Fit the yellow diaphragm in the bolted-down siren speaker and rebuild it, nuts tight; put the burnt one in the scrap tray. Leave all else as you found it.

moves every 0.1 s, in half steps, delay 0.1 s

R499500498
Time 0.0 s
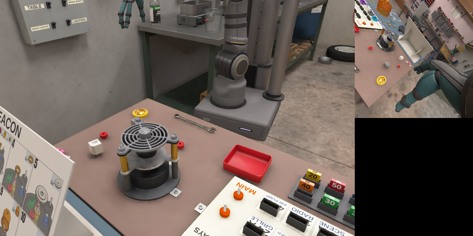C532 R467544471500600500453500412081t513490603i518589604m503590605e550522494

B495501494
B483504481
B467509464
B456512452
B452513448
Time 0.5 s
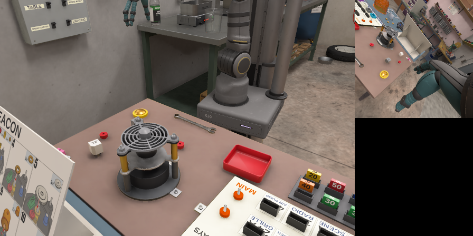C532 R471545484500600500446500416081t513490603i518589604m503590605e555522500

B457511453
B469508465
B486504483
hold
hold
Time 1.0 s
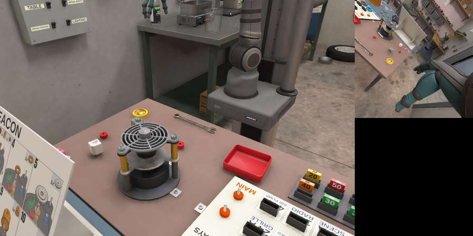C532 R482544508500600500436500423081t513490603i518589604m503590605e568522514

hold
hold
hold
R497500499
hold
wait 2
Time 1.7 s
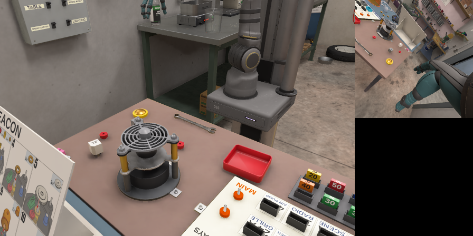C532 R481544507500600500436500423081t513490603i518589604m503590605e568522514

Ri498500500m500490501
Ri497500500m500463490
Ri496500500m501450470
Rm502460461
Ri498500500m502480468
hold
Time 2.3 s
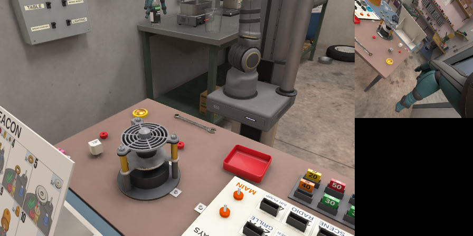C532 R481544507500600500436500423062t513490603i514589604m505539574e568522513

Ri499500500m500498494
Rm500500496
R503500492t500505501i500496501
R508504479t500509500i500491499
R516516458t500511496i500489497
R526540431t500513489i500488489
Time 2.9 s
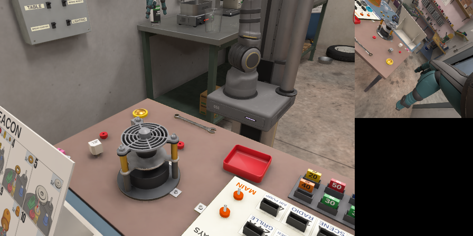C532 R482544506500600500436500423054t513494604i513584605m505537563e569522514

R535562412498498501500t500512487i500488487
R541580401t500511490i500490490
R543588395t501511495i501490496
R544592393t501511498i501490499
R544592393t501506499i501495500
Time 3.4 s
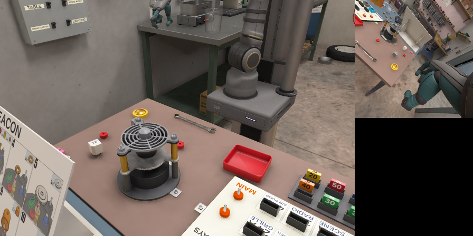C532 R488556491500600499437499423027t513512591i513566592m505537563e579523518

R544592393498500501500i500495500
R545592395i500497500
R545594395
R545594395498498501500t500502500
R544594393t499501500i500498500
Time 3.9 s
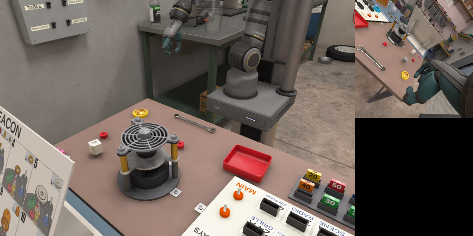C532 R497574470499600499437499422017t514518590i514558592m505537563e585525520

R544592393t500507498i501492497m500500498
R545592395498500501500t500502500i500499500m500499500
R545592395i500502500m500500501
R545594395496498502500m500500501
R541594401
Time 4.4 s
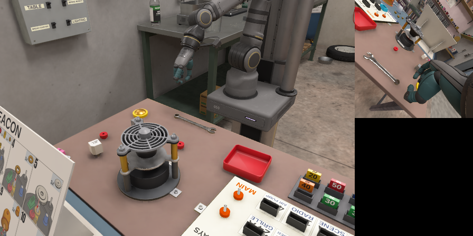C532 R506592449499600498437498422011t514522590i515555591m505536562e581523516

R536592409
R529582428
R519566454
R511548475498500501500
R504528489
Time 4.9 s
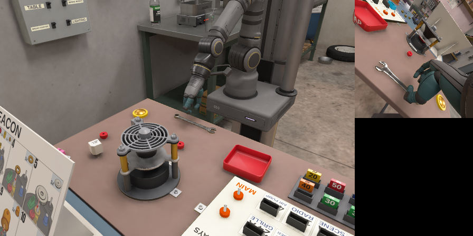C532 R513609433498600498438497422013t514521590i514558591m505537562e571522507

R500516496
hold
hold
hold
hold
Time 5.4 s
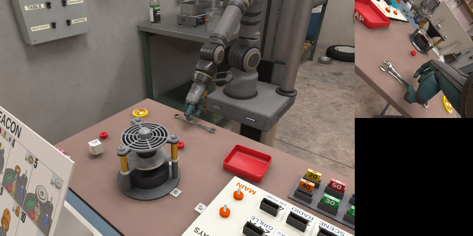C532 R514613432497600497438496422013t514521590i514558591m505537562e569522505

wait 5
R499510498
R499520498
R501528497
R499528498
R502526499
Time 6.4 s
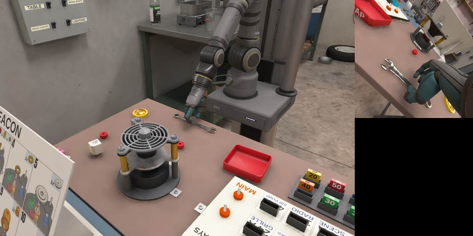C532 R514616431497600497438496422013t514521590i514558591m505537562e567522504

R500522500
R500516500
R499510498
hold
hold
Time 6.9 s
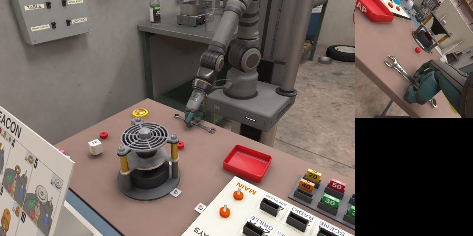C532 R514619431498600497438496422013t514521590i514558591m505537562e565522502

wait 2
Rt501502500i500498500
Rt501505500i500495500
hold
Ri501495500
Ri500495501
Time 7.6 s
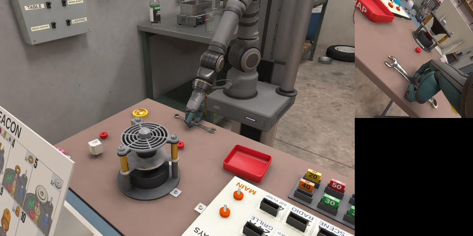C532 R514620431498600497438496422008t514525590i515554591m505537562e564522502

hold
Rt500501501i500495501
Rt500502500i501495500
Rt500499500i500499499
Rt500502498i500498498m500500498
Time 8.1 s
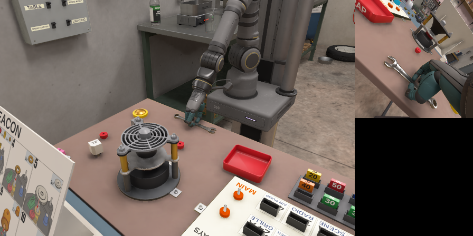C532 R514619431498600496438496422003t515527591i515548592m505537562e564522502

Rt500504498i500497498m500500497
hold
Rt501504499i501495499m500500497
Rm500500497
Rt501504499
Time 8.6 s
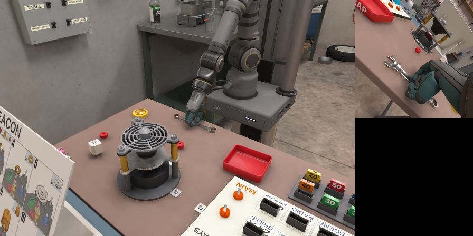C532 R514620431498600497438496422003t515527590i515548591m505537559e564522502

Rt500503499i500497499m500500497
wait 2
R498498501
R498492501
R498488501
R498482501
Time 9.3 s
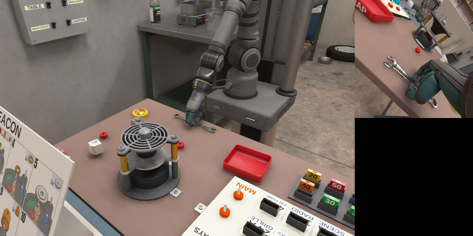C532 R514619431498600497438496422003t515527590i515548592m505537555e565522502

R491462495500504500500t501505499i501496498
R481444487497510499500
R459434472497524497500t501506498i501495497m500501498
R438436460494536496500t500504498i500495498
R421444450494546496500
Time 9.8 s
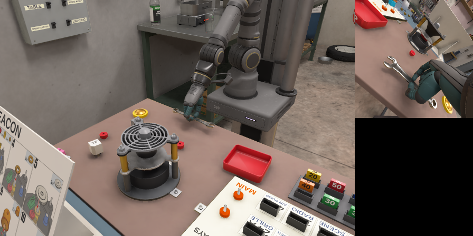C532 R512612429498600496434496425002t515527590i516548592m505537555e568522503

R412450445492552497500m500500501
R409456442491554500500e412516475
R409464442489554500500
R409484444489554500500
R416508448491552500500
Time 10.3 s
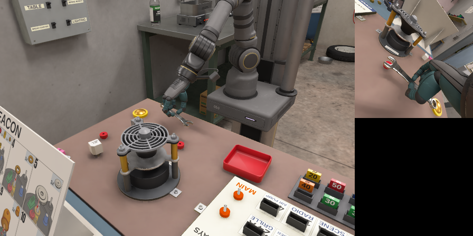C532 R496603419499600493414495450003t515527590i515547592m505537555e554524499

R433542458493540499500
R453566468496528500500
R473566473
R483550472
R488534468
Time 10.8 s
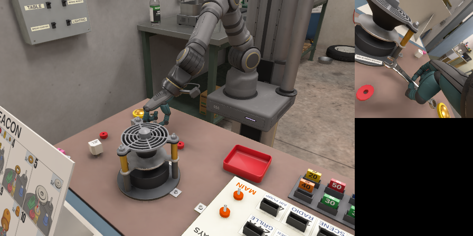C532 R484609410497599489404495474003t515527590i515547592m505537555e540531489

R490524467
R493514475
hold
R498502495
hold
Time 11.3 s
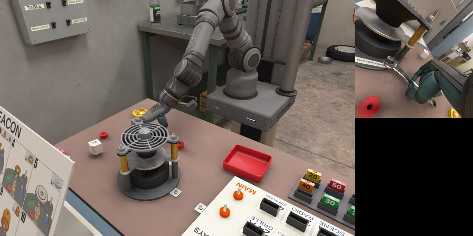C532 R482614405497599489403494475003t515527590i515547592m505537555e536535484

hold
hold
R498506501503502501500
R497514499508502503500
R497518499
R498518501
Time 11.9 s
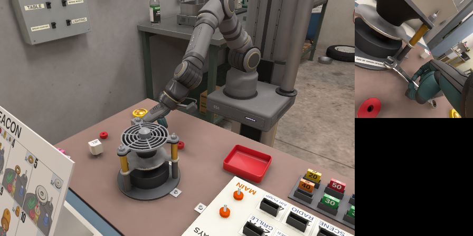C532 R482616405496600491403494475003t515527590i515547592m505537555e536536483

R498512501
hold
hold
hold
hold
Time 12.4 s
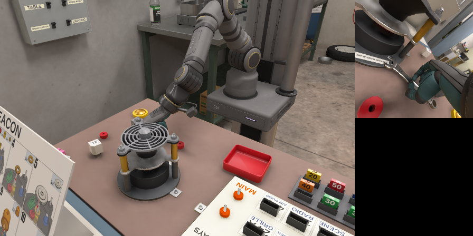C532 R482618405495600492403494475003t515527590i515547592m505537555e536537482

Rt500502499i500498499
Rt500500501i500499500
Rt500499500i500501500
Rt500498500i500502500
Rt500497500i500503500
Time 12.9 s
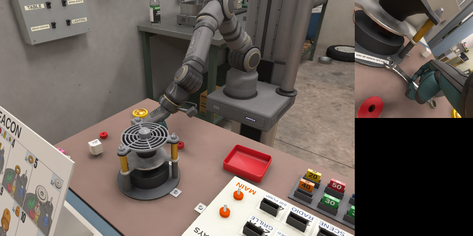C532 R482618405495600492403494475004t515526591i515548592m505537555e536537482

Rt500496500i500503500
Rt500493500i499509499m500499503
Rt500496500m500499505
Rt500498500m500500505
Rm500500504
Rm500500503
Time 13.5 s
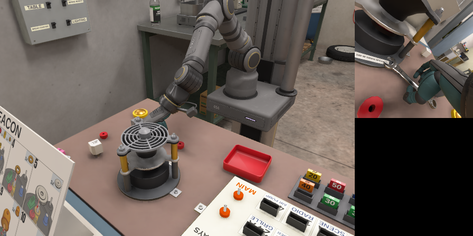C532 R482618405495600492403494475014t515520591i514557591m505536559e535537482

hold
hold
R498502510502500499500
R496504519503500501500
R494504527
R493504529
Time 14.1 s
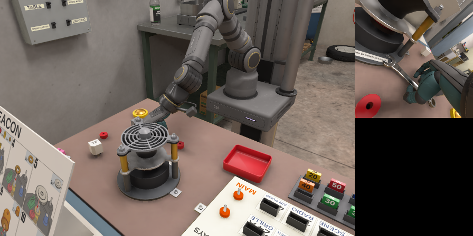C532 R481618406495600493403494475014t515521591i514558591m505536562e536537482

R491504530503500501500
R493504529
R495502522
R498502514501500502500
R498500505
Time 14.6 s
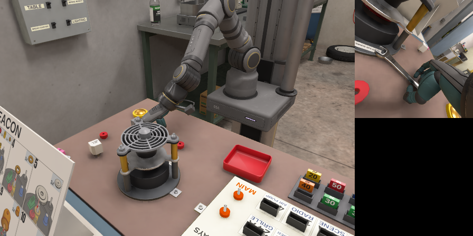C532 R480619411495600494403493475014t515521591i514558591m505536562e537535485

hold
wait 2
Rt500505500i500495500
hold
hold
Ri501495500
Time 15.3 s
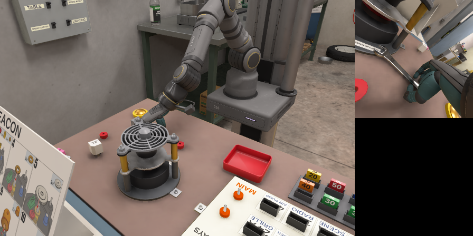C532 R480619412494600494403493475010t515523591i514555591m505536562e537535485

Ri501495500
Rt500501500
Rt500502500i500495500
Rt500503500i500495500
Rt500503498i500497498
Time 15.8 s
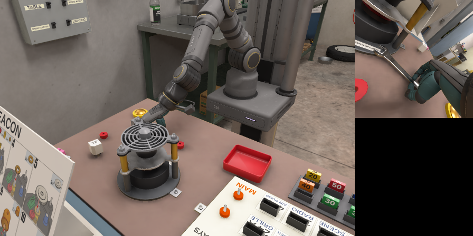C532 R480619412494600494403493475004t515526591i515549592m505536562e537535485

Rt501512493i502489492m500500498
Rt502520487i504483486m500500497
Rt503521486i504481485
Rt504521487i501481486m500500497
Rt506520488m500500497
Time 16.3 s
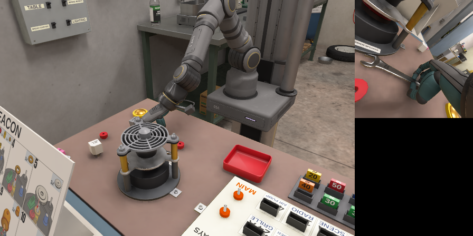C532 R480619412494600494403493475000t512529588i516547590m505536559e537535485

Rt506520489
Rt506520488i504480486m500500497
hold
hold
Rm499496504
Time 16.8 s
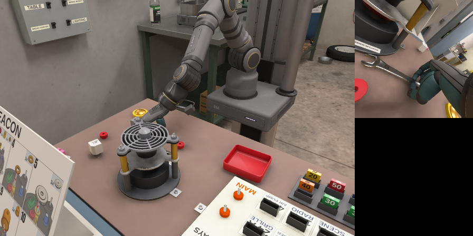C532 R480619412494600494403493475000t512529589i516547591m506537555e537535485

hold
Rm499496504
Rm500496504
Rm500496505
hold
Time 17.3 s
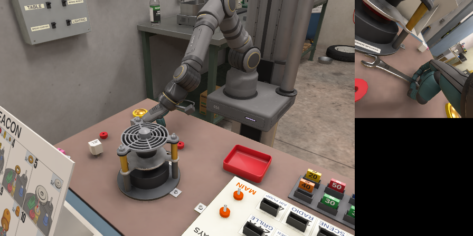C532 R480619412494600494403493475000t512529589i516547591m505531561e537535485

hold
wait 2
R498488501
R498476501
R499464503e503492516
R499460503
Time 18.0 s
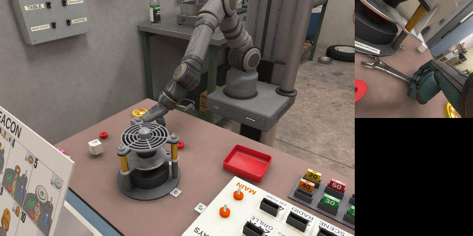C532 R480618412494600494403493475000t512529589i516547591m505529564e537534485

R501456506
R503456507
R501466508
hold
hold
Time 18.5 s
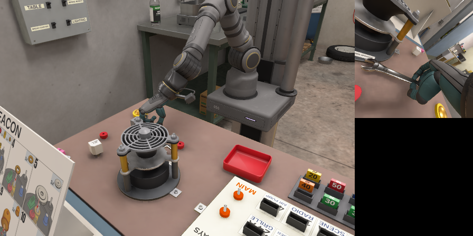C532 R480610413494600494403493475000t512529589i516547591m505529564e539532489

R498496501
hold
hold
hold
Rm500499505
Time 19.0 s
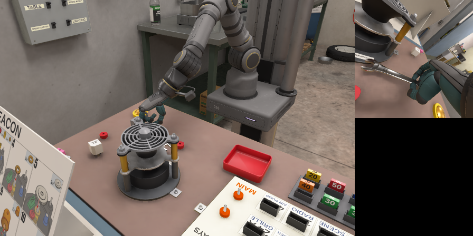C532 R480609413494600494403493475000t512529589i516547591m505529564e540532489

hold
hold
hold
hold
hold
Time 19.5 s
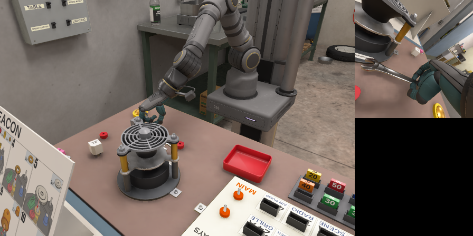C532 R480609413494600494403493475000t512529589i516547591m505527569e540532489

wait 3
R505492517
R509486531
R507484532
hold
hold
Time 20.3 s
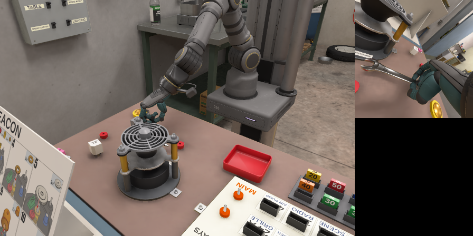C532 R481608416494600494403493475000t512529589i516547591m505527569e542530491

R501498502
hold
hold
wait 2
R501500502 B501500500
R502500504 B502500500
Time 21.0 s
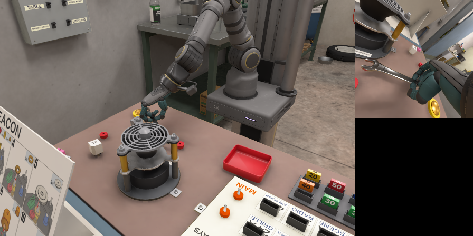C532 R482607417494600494403493475000t512529589i516547591m505527569e543529492

R503500507 B503500500
R504498509 B505500500
R508498512 B506501500
R508498514 B508501500
R513498518 B509501500
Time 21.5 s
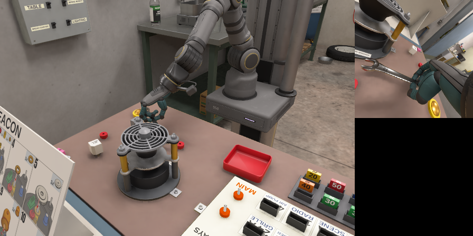C532 R481607417494600494403493475000t512529589i516547591m505527569e543528491

R513500520 B510500500
R514500522 B511501500
R516500526 B512501500
R518500527 B513501500
R520500530 B514501500
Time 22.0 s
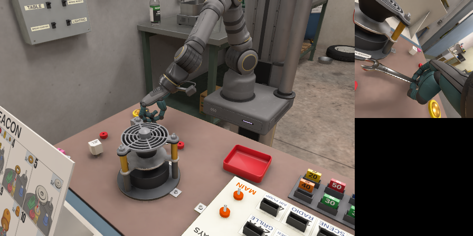C532 R481607416494600494403493475000t512529589i516547591m505527569e544526489

R521500532 B515501500
R523500531 B515501500
R524500533 B516501500
R524498535 B516501500
R524500535 B517501500
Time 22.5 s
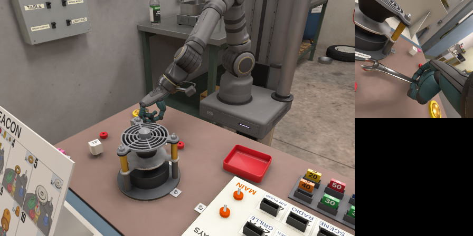C532 R481607416494600494403493475000t512529589i516547591m505527569e545524485

R525498537 B517501500
R525500537 B517501500
R525500537 B517501500
R525500537 B517502500
R524500535 B517502500
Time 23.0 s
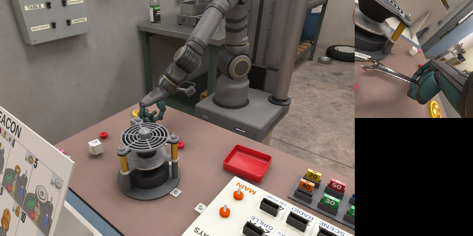C532 R480607416494600494404492475000t512529589i516547591m505527569e549522481

R524500535 B517501500
R523500536 B516501500
R522500534 B515501500
R523498531 B514501500
R520498530 B514501500
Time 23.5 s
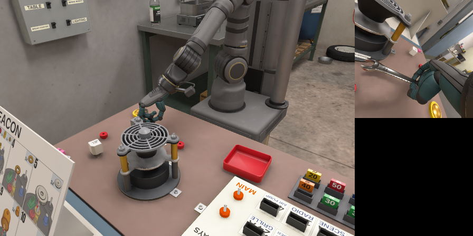C532 R480607416494600494403493475000t512529589i516547591m505527569e553522478

R519500529 B513501500
R518500525 B512501500
R517500523 B511501500
R514500522 B510501500
R513500518 B508500500
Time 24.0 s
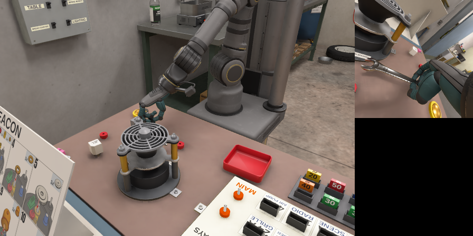C532 R480607416494600494403493475000t512529589i516547591m505527569e556523475

R510500517 B507500500
R509498516 B506500500
R507500510 B505501500
R505498507 B503501500
R502500505
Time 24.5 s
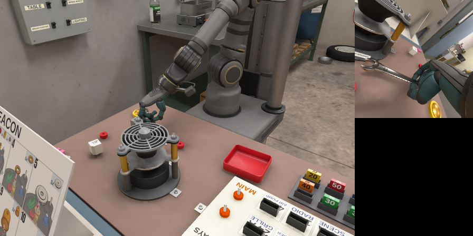C532 R480607416494600494403493475000t512529589i516547591m505527569e557523475

hold
hold
hold
hold
R499470498
R501440497500504500500
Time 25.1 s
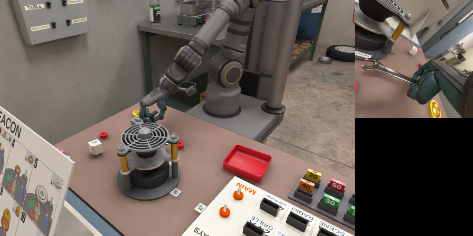C532 R481607416494600494403493475000t512529589i516547591m505527569e558523475

R509404491498512501500
R520384485498520501500
R531384477498530501500
R540398471496540502500
R545420469496546502500
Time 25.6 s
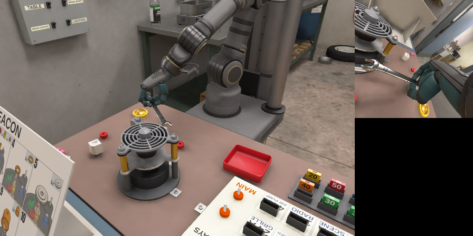C532 R483591415493600494402492484000t512529589i516547591m505527569e563525480

R548440466496550502500
R548458466496552502500
R549470463497554503500
R549478463495554504500
R549486463495554504500
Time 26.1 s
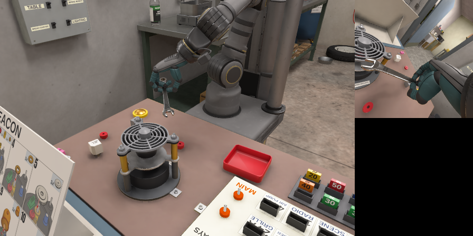C532 R493578408489599495402490517000t512529589i516547591m505527569e563525476

R549492463495554502500
R549496463496554502500
R551498462496554502500
R549498463495554504500
R549498463495554502500
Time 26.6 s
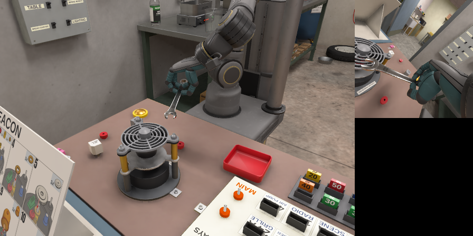C532 R503577401486599497415489551000t512529589i516547591m505527569e551522467

R547498464495554504500
R546500466497552503500e412534419
R544504467497548503500e472528423
R540506471499544503500e524518435
R536506473499538503500e553510446
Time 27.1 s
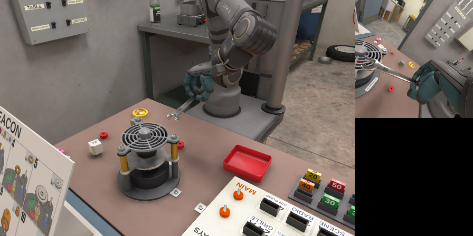C532 R512577394483599500438490578000t512529589i516547591m505527569e528526453

R533504476497536503500e567508455
R531504477497532503500e572508459
R530512478495532504500e564514461
R527522482495528502500e550516465
R518532487496520502500e530514474
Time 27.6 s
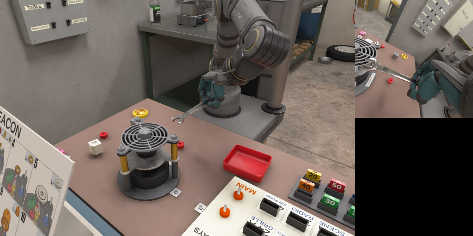C532 R519579389482598503459489591000t512529589i516547591m505527569e540529443

R508534494
R501526497
R500516500
hold
R498502501
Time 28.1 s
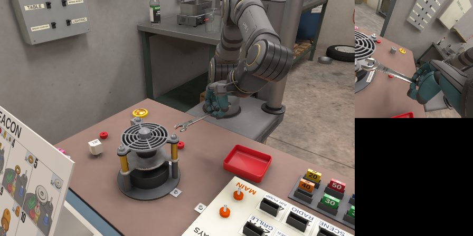C532 R522584388481598503467490594000t512529589i516547591m505527569e543531440

hold
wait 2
R496504495
R493506490500502500500
R490508487
R487506486
